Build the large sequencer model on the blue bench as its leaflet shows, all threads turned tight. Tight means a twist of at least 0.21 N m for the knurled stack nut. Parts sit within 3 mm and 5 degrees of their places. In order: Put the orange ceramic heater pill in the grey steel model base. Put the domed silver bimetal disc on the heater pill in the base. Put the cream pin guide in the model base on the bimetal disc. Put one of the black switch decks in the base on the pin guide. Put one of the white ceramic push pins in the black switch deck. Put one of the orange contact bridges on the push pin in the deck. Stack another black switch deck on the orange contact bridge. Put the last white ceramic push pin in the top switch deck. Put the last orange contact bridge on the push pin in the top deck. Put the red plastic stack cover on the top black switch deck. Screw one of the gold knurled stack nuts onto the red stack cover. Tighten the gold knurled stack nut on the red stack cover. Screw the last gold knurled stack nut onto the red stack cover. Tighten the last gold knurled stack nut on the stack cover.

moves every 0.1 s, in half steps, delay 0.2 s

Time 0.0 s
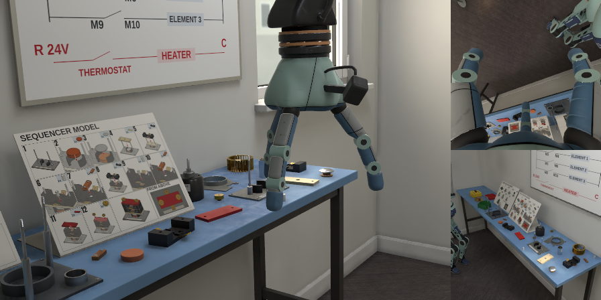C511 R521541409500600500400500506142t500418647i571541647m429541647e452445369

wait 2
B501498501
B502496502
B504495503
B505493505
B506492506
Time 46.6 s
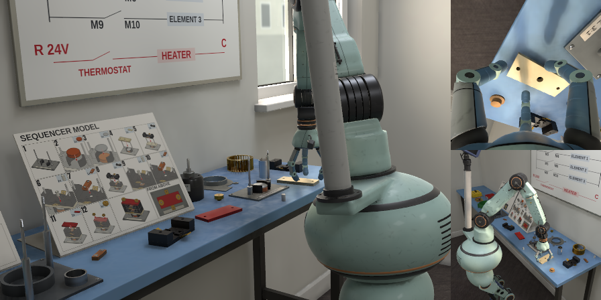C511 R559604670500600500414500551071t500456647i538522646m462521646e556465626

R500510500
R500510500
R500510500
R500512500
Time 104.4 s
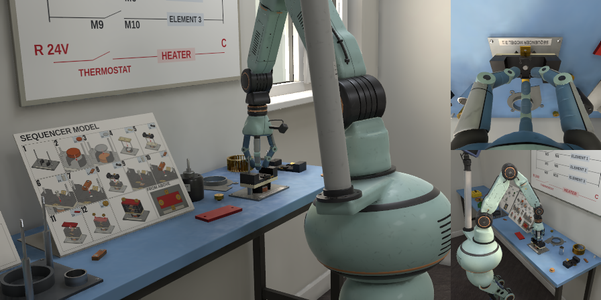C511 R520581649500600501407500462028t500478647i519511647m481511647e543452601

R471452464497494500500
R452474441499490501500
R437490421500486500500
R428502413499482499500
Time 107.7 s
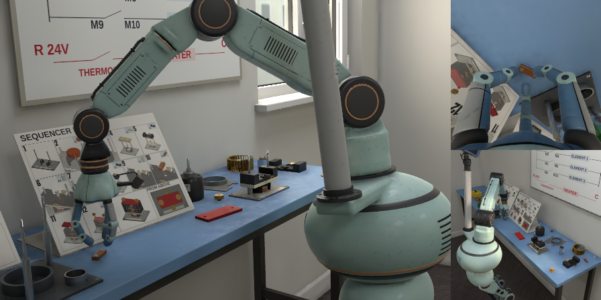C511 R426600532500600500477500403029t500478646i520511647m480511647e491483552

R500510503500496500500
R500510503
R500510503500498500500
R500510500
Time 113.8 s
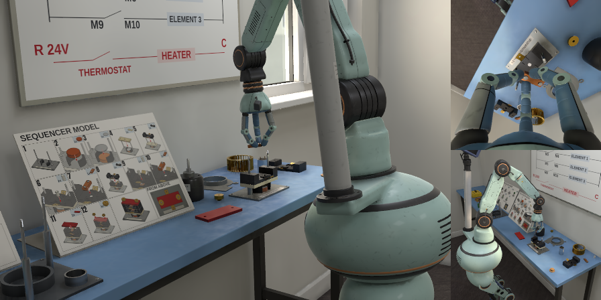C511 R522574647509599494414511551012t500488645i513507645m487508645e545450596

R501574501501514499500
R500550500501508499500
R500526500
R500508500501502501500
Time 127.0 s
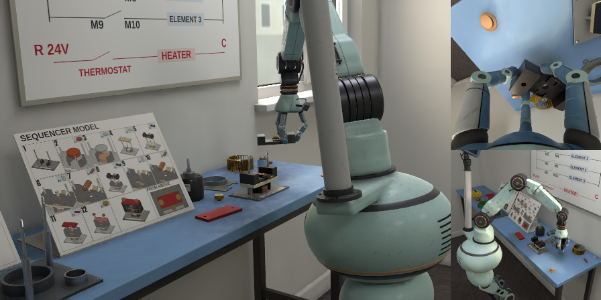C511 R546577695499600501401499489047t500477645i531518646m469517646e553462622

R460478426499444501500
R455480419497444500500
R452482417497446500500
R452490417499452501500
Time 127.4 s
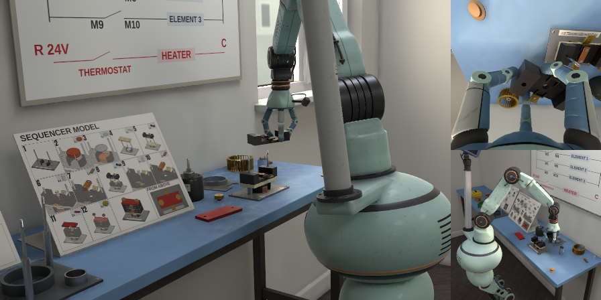C511 R537572678498600500414499448047t500477645i531518646m469518646e550454609

R457502423499460501500t500511495i478490492
R470516447499474501500
R484524471496486502500
R494516489496494502500
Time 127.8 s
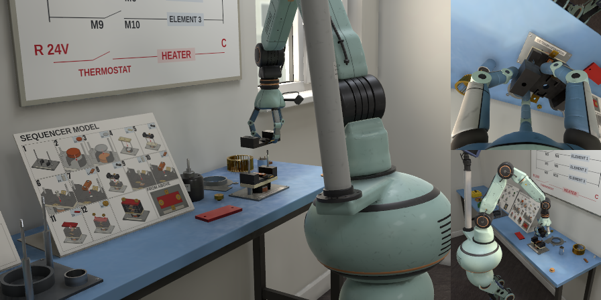C511 R528571661499600499437499423047t500477645i531518646m469518646e548450600

R500504497499498501500
R501500499t500511496m522491492
hold
R499500501
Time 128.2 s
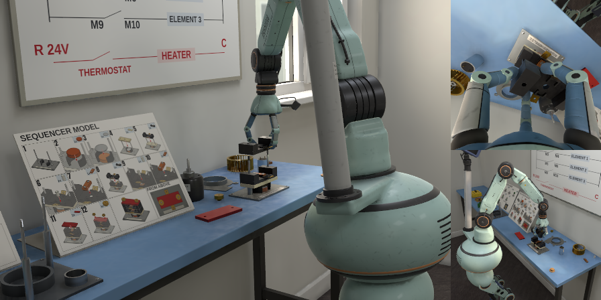C511 R527574659498600498440497420047t500477645i531519646m469518646e548450600

R499502504497500500500
R499506504496500502500
R499508504497500503500
R500508503497498503500
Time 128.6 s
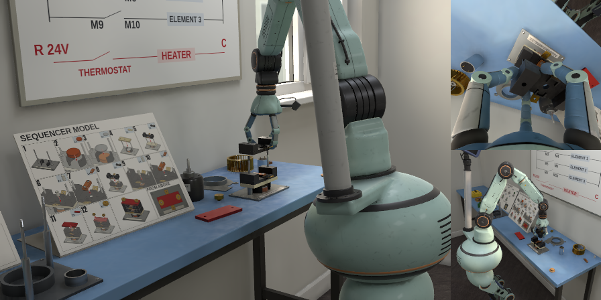C511 R526575659498600497440497420047t500477645i531519646m469518646e547451602

R500508500
R500508500
R500508500
R500508500
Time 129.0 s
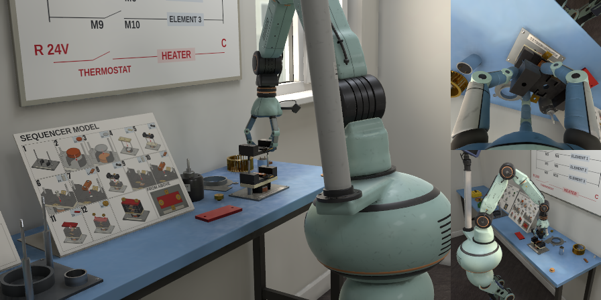C511 R526577659497600496441495419047t500477645i531519646m469518646e547452604

hold
R500502500
hold
hold
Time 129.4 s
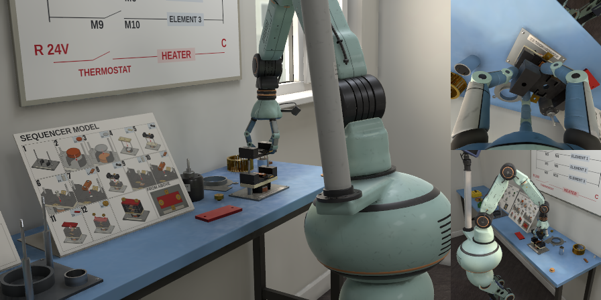C511 R526578659497600496441495420047t500477645i531519646m469518646e547453604

R500512500
R500528500t500510496i478491492m523492492
R500536500
R500538500
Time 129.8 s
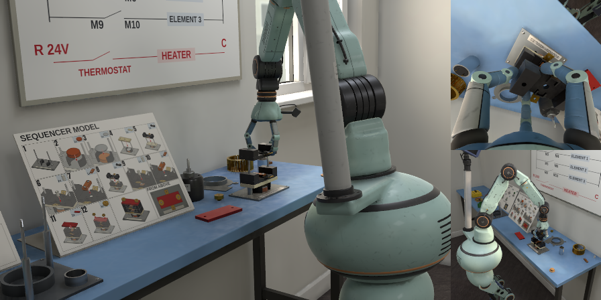C511 R526581659497600496441495420047t500477645i531519646m469518646e546454606

R500534500
R500528500
R500514500
hold
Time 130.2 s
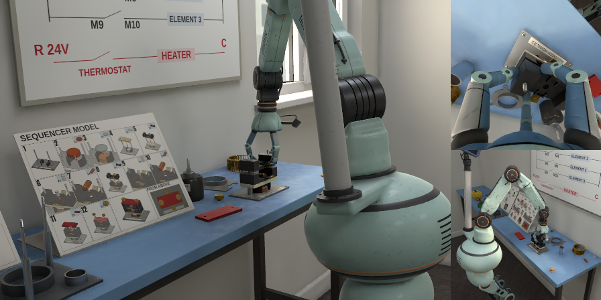C511 R526589659497600496441494420047t500477645i531519646m469519646e544457611

R500500500
hold
R500500500t500507498i482493495m517493495
Rt500502499i494498499m506498499
Rt500499500i501500500m499501500
Rt500497500i502501500m498502500
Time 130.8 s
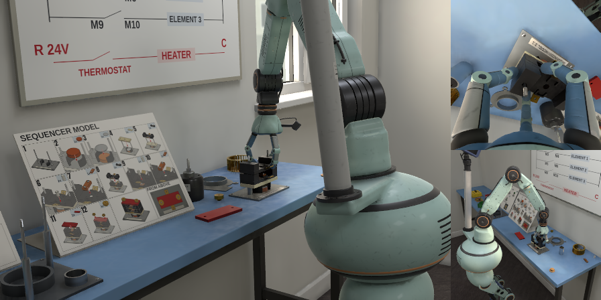C511 R526590659497600496441495420048t500477645i532519646m469519646e544458611

Rt500495500i504502500m496502500
Rt500483501i508505500m492504500
Rt500485501i506504500m494503500
Ri501501500m499500500
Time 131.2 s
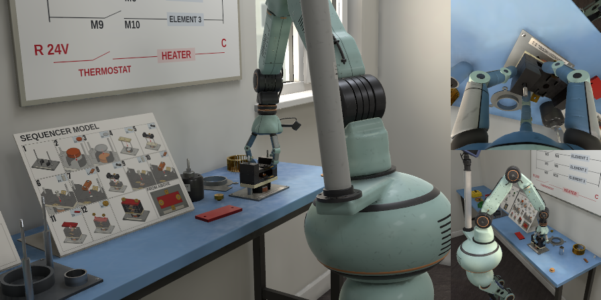C511 R526589659497600496441494420056t500472645i535520646m465521646e544457611

Ri497498500m503498500
hold
R500496500
R500474500
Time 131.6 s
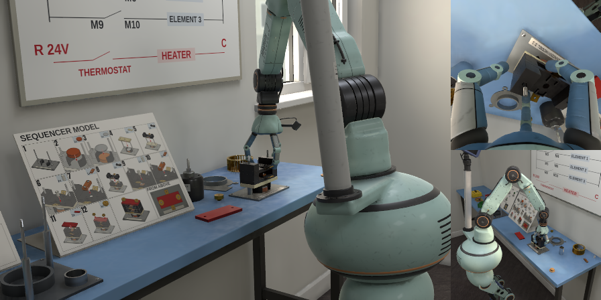C511 R526589659497600496441494420069t500459646i538522647m463522646e544457611

R500450500i499499500
R501428499
R501420499
R500446500
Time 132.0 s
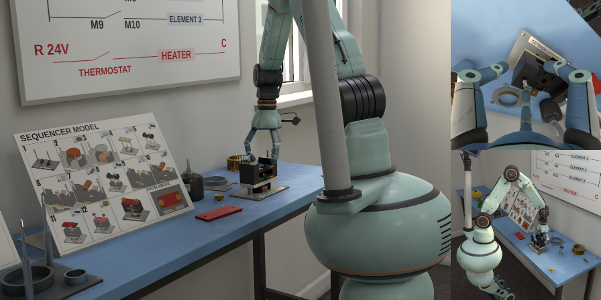C511 R526582659497600496441494420067t500459646i536521647m464521646e547453605

hold
R499500501
R500500500
hold
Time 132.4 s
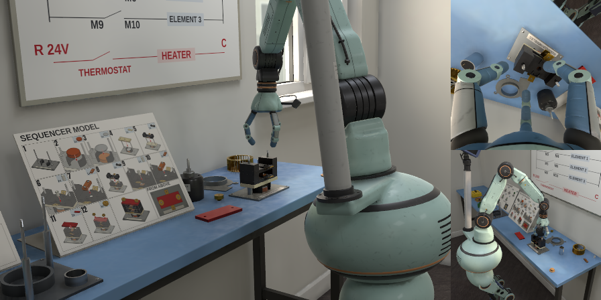C511 R526573659497600496441494420066t500459646i536521647m464521646e548451601

B500498500
B500494500
B500489500
B500484500
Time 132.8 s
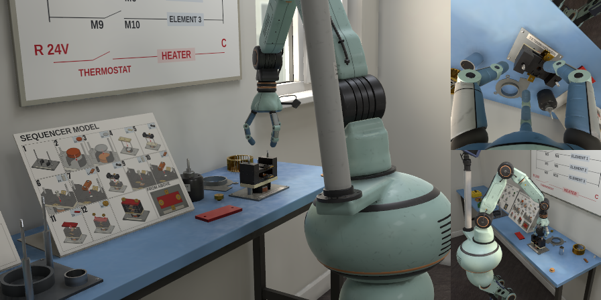C511 R527572659497600496441495420066t500459646i536521647m464521646e549451602

B500480500
B500477500
B500473500
B500470500
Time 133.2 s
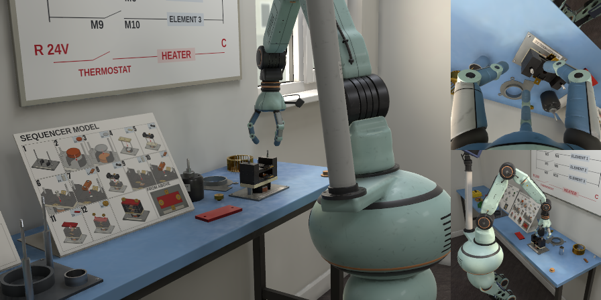C511 R531573665497600496441494420066t500459646i536521647m464521646e554451609

B501468500
B501466500
B500464500
B500463500
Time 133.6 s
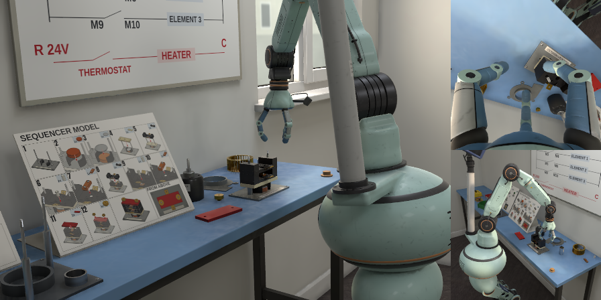C511 R539573676497600496441494420066t500459646i536521647m464521646e562451620

B500462500
B500462500
B500464500
B500465500
